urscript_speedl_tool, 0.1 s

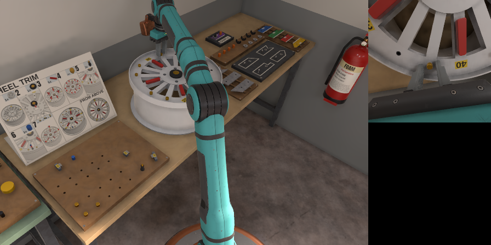R -50 750 1242, 0 100 1, -65 0 -76, 28. Base. Camera 919, 6 70 71, 100 -8 0

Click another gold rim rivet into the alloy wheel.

speedl(in_tool([-0.007, -0.001, -0.014, 0.00, 0.00, 0.00]), a=5)
rq_move(191)
set_base([0.000, 0.000, 0.00])
